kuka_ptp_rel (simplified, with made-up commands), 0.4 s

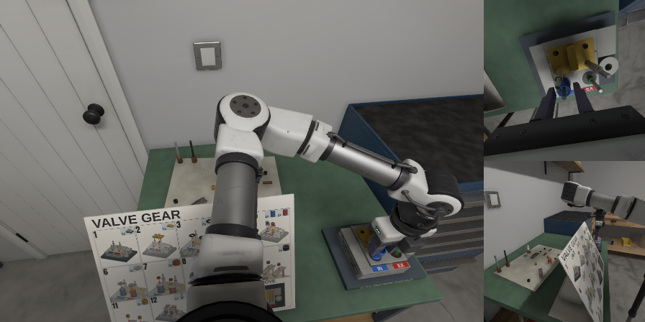R joints 3 102 99 117 -96 -76 -119, 456 -383 110, 1 -1 -100, 0 -100 1, 34. Torso joints 683. Base. Camera 251 -11 658, 71 -10 -70, -13 -99 0

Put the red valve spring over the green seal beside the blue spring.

PTP_REL {A1 -1.82, A2 5.31, A3 -7.85, A4 -0.81, A5 -8.37, A6 -4.73, A7 2.24}
